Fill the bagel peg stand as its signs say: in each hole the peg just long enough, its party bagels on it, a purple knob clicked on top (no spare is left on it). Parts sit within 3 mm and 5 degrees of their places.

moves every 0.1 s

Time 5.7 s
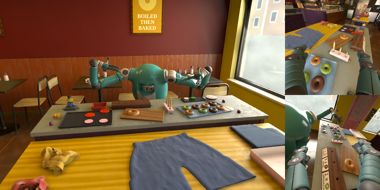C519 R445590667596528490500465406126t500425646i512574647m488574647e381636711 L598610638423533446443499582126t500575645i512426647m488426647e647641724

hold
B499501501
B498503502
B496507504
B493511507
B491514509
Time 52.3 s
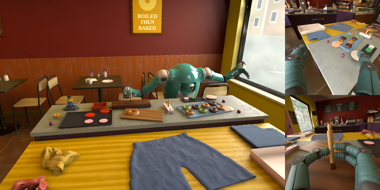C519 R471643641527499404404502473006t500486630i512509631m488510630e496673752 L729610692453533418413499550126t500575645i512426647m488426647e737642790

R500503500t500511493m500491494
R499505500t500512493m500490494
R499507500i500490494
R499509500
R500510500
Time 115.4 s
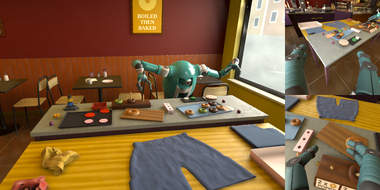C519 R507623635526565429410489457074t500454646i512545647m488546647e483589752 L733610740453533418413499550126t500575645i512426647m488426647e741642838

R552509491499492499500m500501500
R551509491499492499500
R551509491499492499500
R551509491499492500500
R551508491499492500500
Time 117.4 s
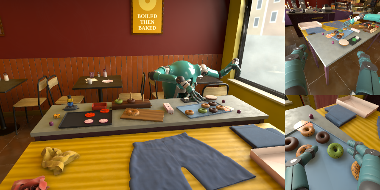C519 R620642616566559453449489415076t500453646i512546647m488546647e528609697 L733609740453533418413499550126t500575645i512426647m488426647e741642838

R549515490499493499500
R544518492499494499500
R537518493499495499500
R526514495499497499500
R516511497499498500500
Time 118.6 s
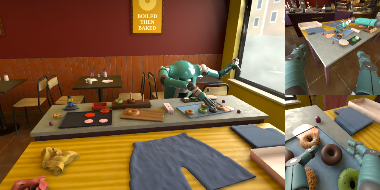C519 R644653612571557460459488410076t500453646i512546647m488546647e551619691 L733610740452533418413499550126t500575645i512426647m488426647e741642838

R501515501
R500515500
R500513500
R500510500
R500506500
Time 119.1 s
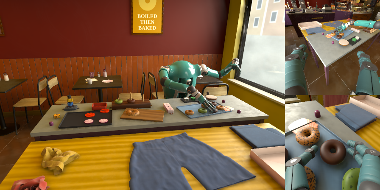C519 R645660613572557460459488410076t500453646i512546647m488546647e552623692 L733610740453533418413499550126t500575645i512426647m488426647e741642838

hold
hold
Rt500503500i500496500m500496500
Rt500509500i500495500m500490500
Ri500495500m500495500
Rt500504499i500495500m500495500
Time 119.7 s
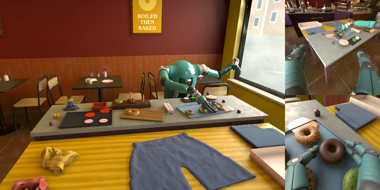C519 R645661613572557460459488410065t500459646i512542647m488541647e552623692 L733610740453533418413499550126t500575645i512426647m488426647e741642838

Rt500498499i500495500m500500499
Rt500501500i500499500m500499500
Rt500506500i500498500m500497500
Rt500508500i500497500m500495500
Rt500506499m500494500
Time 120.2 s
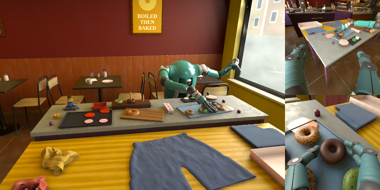C519 R645661613572557460459488410061t500461646i512538647m488541647e552623692 L733610740453533418413499550126t500575645i512426647m488426647e741642838

Rt500506499i500496499m500491499
Rt500506499
Rm500491499
Rt500506499i500498500
R500499500i500499501m500492500
R500492500t500505500m500494500
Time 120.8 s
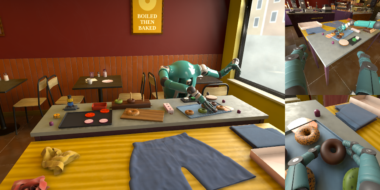C519 R645661613572557460459488410057t500463645i512534646m488540646e552623692 L733610740453533418413499550126t500575645i512426647m488426647e741642838

R499483500t500503500i500501500
R493473501500501500500t500502500i500502500m500495500
R486467502500502500500m500496500
R475467504500504500500t500501500i500502500
R465473506501507500500i500502500m500497500
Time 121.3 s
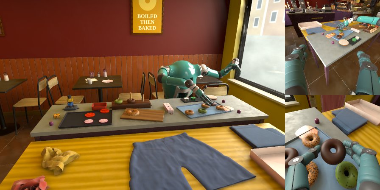C519 R636645614569557456454488412058t500463646i512535646m488540647e544615692 L733610740452533418413499550126t500575645i512426647m488426647e741642838

R457479507501508500500
R453484508500508500500t500502500m500495500e455480515
R451488508500509500500t500503499i500499500
R450491508501510500500t500504499m500495499
R449492508500510500500i500498500m500495499
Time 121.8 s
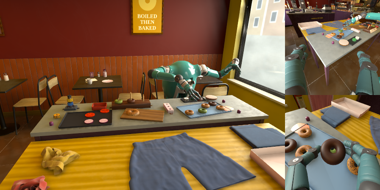C519 R610638617561557445439488421057t500463645i512536646m488539647e521605700 L733609740453533418413499550126t500575645i512426647m488426647e741642838

R448494508500509500500i500499500m500496499
R449494508500509500500t500503500
R449493508501510500500t500502500
R449493508501510500500i500501500m500497500
R448493507500510500500
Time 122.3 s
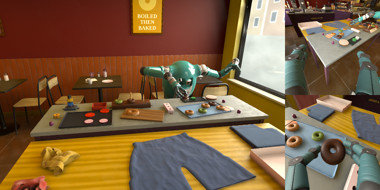C519 R582634621550557435426488434057t500463645i512535646m488539646e503600713 L733610740452533418413499550126t500575645i512426647m488426647e741642838

R448493507500509500500t500501500e475488530
R449492508500509500500
R449493508500510500500t500502500m500496500
R449495508501510500500
R449493507501510500500t500503500
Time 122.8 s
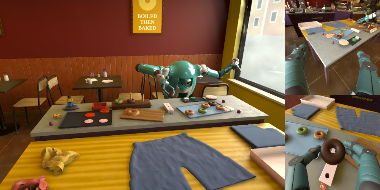C519 R556631625539557427416489447057t500463645i512536646m488538647e491596730 L733610740452533418413499550126t500575645i512426647m488426647e741642838

R449493507500510501500
R448493507500510500500
R448493508500510500500t500502500m500497500
R448493508500510500500
R449493507500510500500t500501500
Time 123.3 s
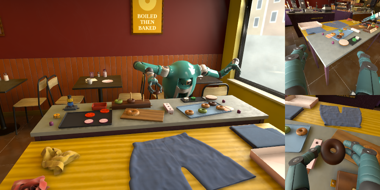C519 R525626629523557421407489465057t500463646i512536646m488539647e485592744 L733610740452533418413499550126t500575645i512426647m488426647e741642838

R449493507500510500500m500498500
R449493507500510501500i500501500
R448494507500510500500m500497499
R449496507500510500500
R453498506500509500500t500502499i500499500m500496499
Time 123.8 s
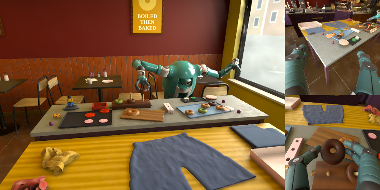C519 R497624632508557418402489483058t500462646i512536646m488538646e483589755 L733610740452533418413499550126t500575645i512426647m488426647e741642838

R459500505500508500500t500503499e498500508
R470502504500506500500e498502506
R480502503500504501500t500503500
R490502501m500497500
R497501500500501500500
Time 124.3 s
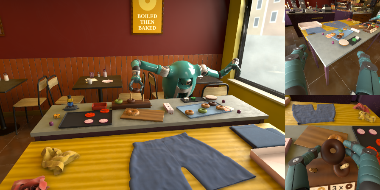C519 R485624634501557418401488490057t500463645i512536646m488538646e482589757 L733610740453533418413499550126t500575645i512426647m488426647e741642838

Rt500502500
Ri500501500m500497500
hold
Rm500498500
hold
Rm500497500
R499500501m500496500
R494500504
R488500508
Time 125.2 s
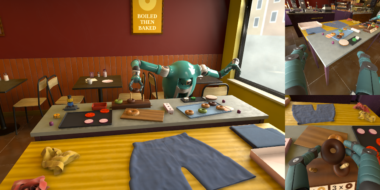C519 R484624634501557418401488491057t500463646i512536646m488538647e482589758 L733610740453533418413499550126t500575645i512426647m488426647e741642838

R480500512m500497500
R475501515
R479505513
R487509508
R494511503
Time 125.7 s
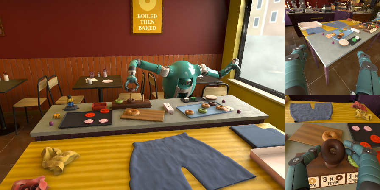C519 R474627641501557418401488490058t500463646i512536646m488539647e481589764 L733609740452533418413499550126t500575645i512426647m488426647e741642838

R498512501
R500513500
R500514500
R500516500
R500518499
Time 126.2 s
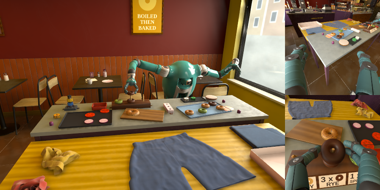C519 R473633641501557418401488490057t500463646i512536646m488539647e481589763 L733610740453533418413499550126t500575645i512426647m488426647e741642838

R499518499
R499517499
R500516499
R500514499m500497500
Rt500501500m500499500
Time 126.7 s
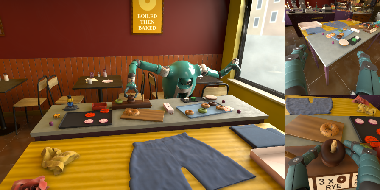C519 R473642640501557418401488490057t500463646i512536646m488539647e481590761 L733610740453533418413499550126t500575645i512426647m488426647e741642838

R499503500t500499500i500501500m500501500
Rt500498500i500503500m500503500
Rt500496500i500504500m500504500
Rt500495500i500505500m500505500
Rt500491500i500509500m500508500
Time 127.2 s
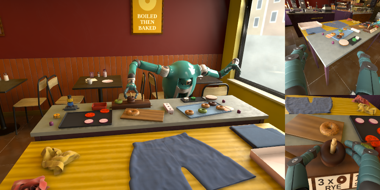C519 R473643640501557418401488490065t500459646i512540646m488542647e481590761 L733610740453533418413499550126t500575645i512426647m488426647e741642838

Rm500505500
Rm500503500
hold
hold
hold
R500491500
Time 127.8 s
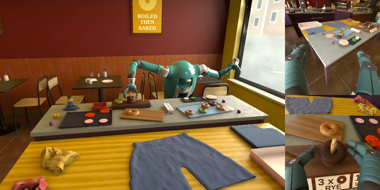C519 R473643640501557418401488490078t500452646i512547646m488547647e481590761 L733610740453533418413499550126t500575645i512426647m488426647e741642838

R501481500
R504470499
R509463497500501500500t500501500i500499500e500498504
R520463494501503500500m500499500e501498499
R532469490501504500500e502498492
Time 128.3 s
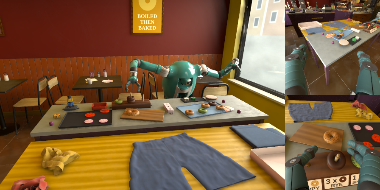C519 R479626638499558418401488493077t500452646i512547646m488547647e481589762 L733610740453533418413499550126t500575645i512426647m488426647e741642838

R542482486502505500500
R548492483502506500500
R551503482502506499500
R551508482501507499500
R551511483501507500500
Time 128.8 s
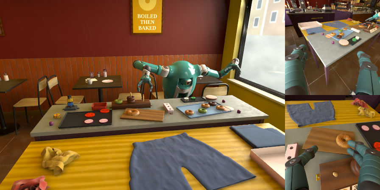C519 R505625630490560421401489504077t500453646i512546646m488547647e484590749 L733610740453533418413499550126t500575645i512426647m488426647e741642838

R552512483501507500500
R552513482502507500500e517512455
R552513482502506499500
R551512482501506499500
R551513482501507500500
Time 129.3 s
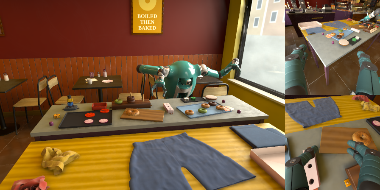C519 R533632620481562424402489516077t500453646i512546646m488546647e494597725 L733610740453533418413499550126t500575645i512426647m488426647e741642838

R552512482502507500500
R552513482502507500500
R551513483501506500500e544508462
R551513483501506499500
R551512482501507499500
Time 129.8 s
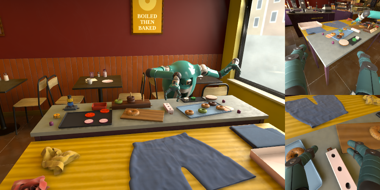C519 R561638611472564429405489528077t500453646i512546646m488546647e516603703 L733609740453533418413499550126t500575645i512426647m488426647e741642838

R552515482502507499500
R551517482501506500500
R549518483501506500500
R544520485501505499500
R539519487500504499500
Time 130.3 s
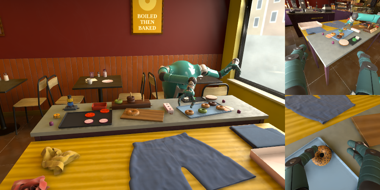C519 R586648602465567434408489539077t500453646i512546646m488546647e548609691 L733610740453533418413499550126t500575645i512426647m488426647e741642838

R527517491500503500500
R517513495500502500500
R507507497
hold
hold
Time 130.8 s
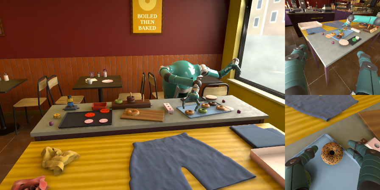C519 R593653600463566435409489541077t500453646i512546646m488546647e561613691 L733610740453533418413499550126t500575645i512426647m488426647e741642838

hold
hold
R500501500500502500500
R500503500500504500500
R501505500500506500500
R501507501500507500500
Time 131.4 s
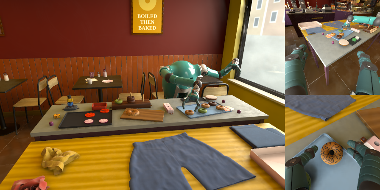C519 R593654601459567437412489546077t500453646i512546646m488546647e564613691 L733610740453533418413499550126t500575645i512426647m488426647e741642838

R501510501500506500500
R500513500
R500514500
R499511500
R500506500
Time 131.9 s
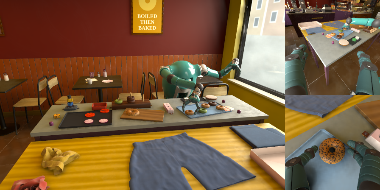C519 R593660601456567440414489551077t500453646i512546646m488546647e567616691 L733610740453533418413499550126t500575645i512426647m488426647e741642838

hold
hold
Rt500503500i500495500m500496500
Rt500510500m500490500
Ri500495500m500495500
Rt500504500i500495500m500495500
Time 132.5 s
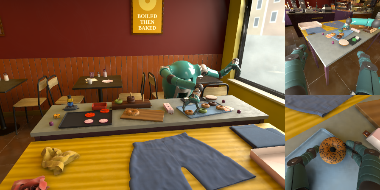C519 R593661601456567439414489550067t500458646i512542646m488541647e567617691 L733610740453533418413499550126t500575645i512426647m488426647e741642838

Rt500498500i500495501m500500499
Rt500502499i500499500m500498499
Rt500506499i500498500m500497500
Rt500508499i500497499m500496500
Rt500507500i500496500m500494500
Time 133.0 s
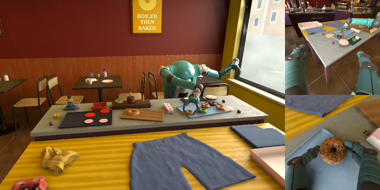C519 R593661601456567439414489550061t500461645i512538646m488542646e567617691 L733610740453533418413499550126t500575645i512426647m488426647e741642838

Rt500506500i500496500m500492500
Rm500491500
Rt500506499
Rt500507499m500492499
R500499500
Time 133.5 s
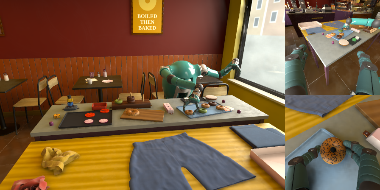C519 R593661601456567439414489550058t500462645i512536647m488540647e567617691 L733610740453533418413499550126t500575645i512426647m488426647e741642838

R500493500
R499484500t500505500m500494500
R494475504t500504500i500499500m500495500
R487469509t500503500m500496500
R477471515500501500500t500502500i500500499
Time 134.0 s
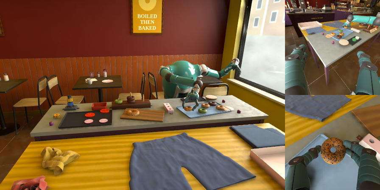C519 R590651603456566439414489550057t500463646i512535647m488540647e562611691 L733610740452533418413499550126t500575645i512426647m488426647e741642838

R469475520t500501500i500501500m500497500
R464480524501501500500
R461484526501501500500
R459487527
R458489527500502500500t500503500i500499500m500495500
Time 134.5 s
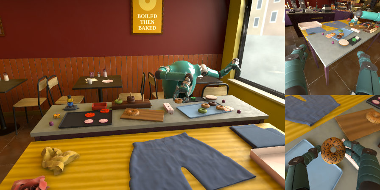C519 R571640615456566440415490552058t500463646i512536647m488540647e535605694 L733610740452533418413499550126t500575645i512426647m488426647e741642838

R458490528
R458490528501502500500
R458490528m500496499
R458490527t500502499m500497499
R458490527500501500500
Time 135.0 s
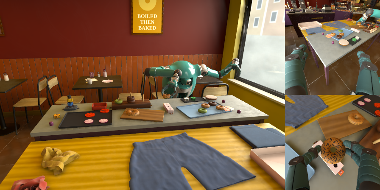C519 R548634630454567441416490554058t500463646i512536647m488539647e512601706 L733610740452533418413499550126t500575645i512426647m488426647e741642838

R458491528500502500500i500501500
R458492528i500500499
R459492527501502500500t500503500i500499500m500496500
R462495525
R467498522t500504500m500495500
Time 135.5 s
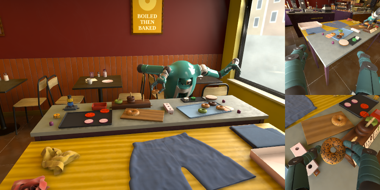C519 R525630644453567442418490556057t500463645i512536646m488539647e494596725 L733610740452533418413499550126t500575645i512426647m488426647e741642838

R476501516t500503500
R485502510500501500500m500496500
R493502505t500502500m500497500
Ri500501500
Rt500501500
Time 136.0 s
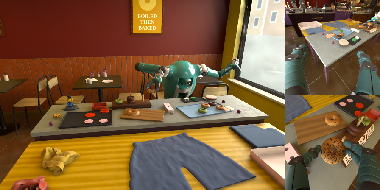C519 R518631650452567443418490556058t500463646i512536646m488539647e489594733 L733610740453533418413499550126t500575645i512426647m488426647e741642838

hold
hold
R492499498t500503500
R483499495i500499500m500496500
R473499493t500503499
R467500492
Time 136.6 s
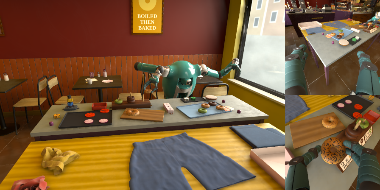C519 R509630647452567443418490556057t500463646i512536647m488539647e488593736 L733610740452533418413499550126t500575645i512426647m488426647e741642838

R468503493t500502499m500497499
R475506494
R486509497t500502500
R495511499m500496500
R500513500t500503500
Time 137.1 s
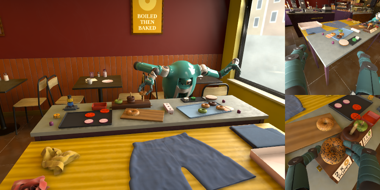C519 R500634645452567443418490556058t500463645i512536647m488539646e486593741 L733610740453533418413499550126t500575645i512426647m488426647e741642838

R501514500
R501517500
R500518499
R500519499t500502500
R500519499m500497500
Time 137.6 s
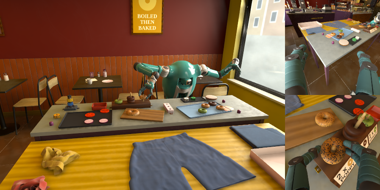C519 R500643645452567443418490556057t500463645i512536647m488539647e486594740 L733610740453533418413499550126t500575645i512426647m488426647e741642838

R500517500
R499514500t500502500m500498500
R499508500t500501500m500499500
R500503500t500499500i500501500m500501500
Rt500498500i500503500m500502500
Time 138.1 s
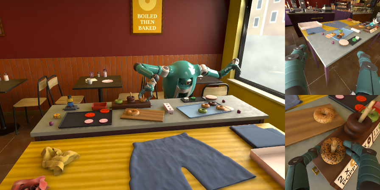C519 R500649645452567443418490556059t500462646i512536647m488540647e486595739 L733610740453533418413499550126t500575645i512426647m488426647e741642838

Rt500496500i500504500m500503500
Rt500495500i500505500m500504500
Rt500491500i500510500m500508500
Rm500505500
hold
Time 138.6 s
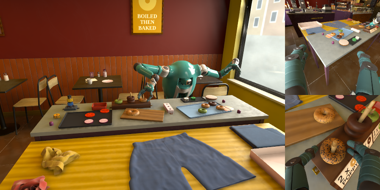C519 R500649645452567443418490556075t500453646i512545647m488547647e486596739 L733610740453533418413499550126t500575645i512426647m488426647e741642838

hold
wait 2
R500492500
R501483500
R504472500500499500500
R510465499500497501500t500501500i500499500
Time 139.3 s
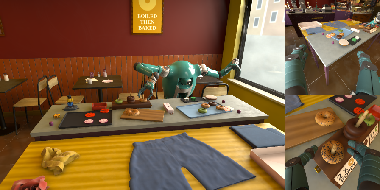C519 R501643645453567443418490556078t500452646i512547647m488547647e486594740 L733610740453533418413499550126t500575645i512426647m488426647e741642838

R521465499499493501500m500499500
R533472498499488500500
R542482497499485500500
R548492497499484501500
R551500497499483501500e507499487
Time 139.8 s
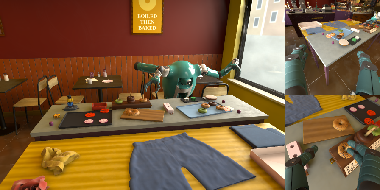C519 R520630643466565433408489537077t500453646i512547647m488547647e487594737 L733610740453533418413499550126t500575645i512426647m488426647e741642838

R551504497499482501500e507499487
R552506497498482500500e507504485
R552509497499482500500
R551508496499482500500
R551508496499482500500
